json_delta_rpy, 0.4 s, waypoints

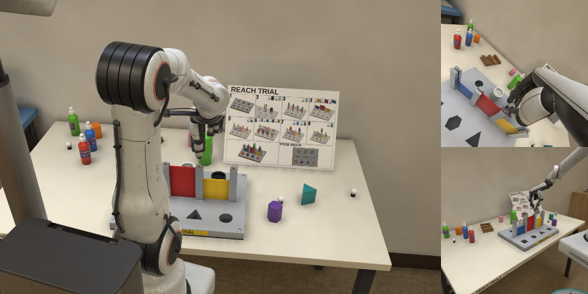R 549 67 988, 2 2 -100, 93 38 3, 8, tips 22 50 176, 33 78 178, 9 79 178, -14 61 79, -31 60 72. Base. Camera -490 -313 1736, 80 24 -56, 30 -95 2

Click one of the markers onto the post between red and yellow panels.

{"arm": {"position": {"x": -0.5, "y": -3.4, "z": -14.5}, "rotation": {"roll": -0.7, "pitch": 0.8, "yaw": 0.1}, "grip": 0.00, "thumb": {"thumb_x": 0.0, "thumb_y": 22.0, "thumb_z": -7.0}, "index": {"index_x": -2.0, "index_y": -10.0, "index_z": -4.0}, "middle": {"middle_x": -1.0, "middle_y": -12.0, "middle_z": -6.0}, "ring": {"ring_x": -0.2, "ring_y": 0.4, "ring_z": -0.3}, "little": {"little_x": 0.6, "little_y": 0.0, "little_z": 0.0}}, "base": {"forward": 0.1, "left": 0.0, "turn_left": 0.0}}
